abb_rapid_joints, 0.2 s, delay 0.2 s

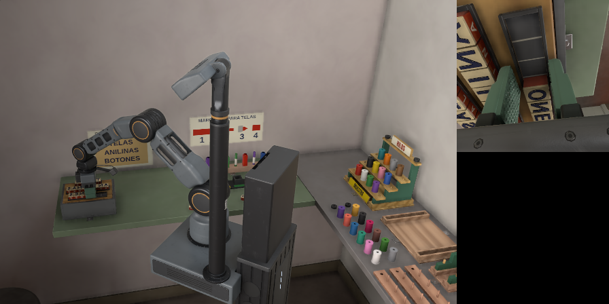R joints -2 41 84 0 55 141, 586 21 96, -1 1 -100, -66 76 1, 33. Torso joints 526. Base. Camera -565 1139 1095, 39 -79 -47, -89 -45 3
MoveAbsJ [-2.2,41.5,84.2,0.5,54.9,140.9], vmax, fine, tool0;
g_MoveTo 33.1;
Set_torso [526.4];
Set_base [0.0,0.0,0.0];

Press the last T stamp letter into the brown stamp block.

MoveAbsJ [-2.2,40.6,84.3,0.4,55.7,141.0], vmax, fine, tool0;
